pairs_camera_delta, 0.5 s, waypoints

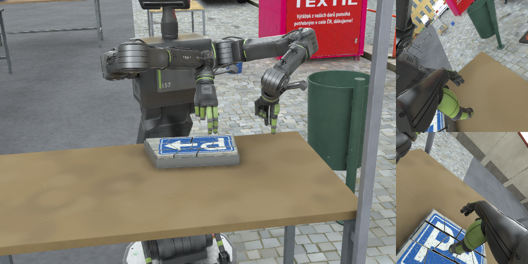R 45 -24 1645, 2 94 34, 5 34 -94, 84, tips 15 -3 124, 24 96 126, 6 96 126, -10 40 63, -22 40 57. L 255 -21 1700, 3 93 37, 4 37 -93, 66, tips 15 -6 124, 24 -87 125, 7 -88 125, -10 -40 66, -21 -39 59. Base. Camera 705, -3 -93 -36

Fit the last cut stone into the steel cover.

R: position x=-72 y=-8 z=-66 rotation rx=+0.7 ry=+0.1 rz=-0.3 grip=-1 thumb thumb_x=+0 thumb_y=+0 thumb_z=+0 index index_x=+0 index_y=+0 index_z=+0 middle middle_x=+0 middle_y=+0 middle_z=+0 ring ring_x=+0 ring_y=+0 ring_z=+3 little little_x=+1 little_y=-1 little_z=+2 | L: position x=-1 y=-1 z=-1 rotation rx=+0.0 ry=+0.0 rz=+0.0 thumb thumb_x=+0 thumb_y=+0 thumb_z=+0 index index_x=+0 index_y=+0 index_z=+0 middle middle_x=+0 middle_y=+0 middle_z=+0 ring ring_x=+0 ring_y=+0 ring_z=+0 little little_x=+0 little_y=+0 little_z=+0
